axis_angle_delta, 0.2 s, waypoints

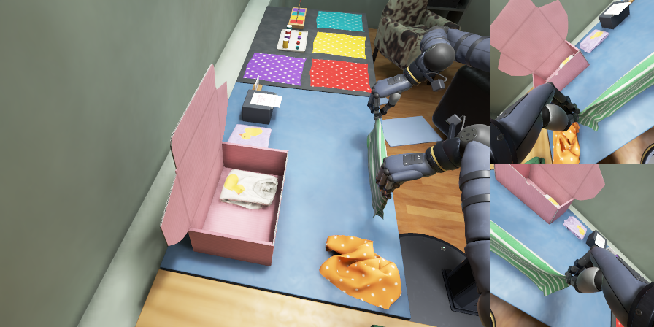R 427 -196 974, 0 0 -100, 100 6 0, 0, tips 16 42 124, 21 52 126, 2 47 125, -12 47 122, -28 49 109. L 428 103 975, 0 1 -100, -99 12 0, 0, tips 14 -41 124, 22 -51 126, 4 -48 125, -13 -47 122, -27 -50 110. Base. Camera 688 649 1588, 14 -66 -73, -98 -19 -1

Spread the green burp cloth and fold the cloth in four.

right position: 0.0 0.0 -0.1; thumb: 0.5 3.8 -2.2; index: -0.3 -2.4 -1.2; middle: 0.3 -0.9 -0.6; ring: 0.0 0.1 0.0; little: 0.0 0.0 0.0
left position: 0.1 0.0 0.0; thumb: 0.7 -3.7 -2.1; index: -0.3 2.2 -1.1; middle: 0.1 1.0 -0.6; ring: 0.0 0.0 0.0; little: 0.0 -0.1 0.0
base: -0.1 0.0 0.0
